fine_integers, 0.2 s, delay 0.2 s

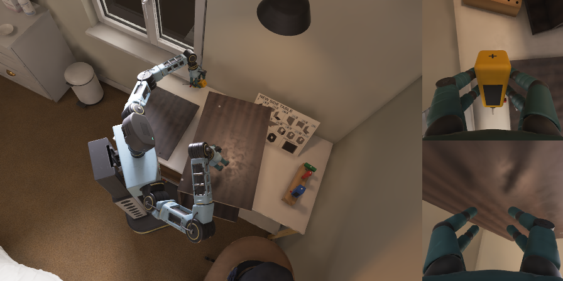R 403 -149 1249, 51 0 -86, -22 97 -13, 50, tips 19 -33 131, 19 33 131, -19 34 131, -19 -33 131. L 529 500 915, 21 -32 -92, -77 -64 4, 34, tips 19 25 130, 19 -25 130, -19 -25 130, -19 26 131. Base. Camera 127 -514 2448, 20 36 -91, 94 -33 8
40322,-14855,124852,-3352,25862,-945,5025,1866,-3299,13088,1857,3346,13084,-1857,3378,13067,-1857,-3338,13099,52884,50032,91478,26297,-12217,4931,3415,1946,2523,12996,1857,-2512,13049,-1857,-2458,12999,-1857,2593,13073,0,0,0

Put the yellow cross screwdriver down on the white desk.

40291,-14880,124843,-3355,25859,-938,5017,1857,-3293,13072,1857,3338,13090,-1857,3345,13064,-1857,-3390,13102,48518,56162,87100,28486,-12523,162,1922,1891,-1436,10735,1757,2887,8846,-1957,2842,8897,-1957,-2809,8973,3,1,-2
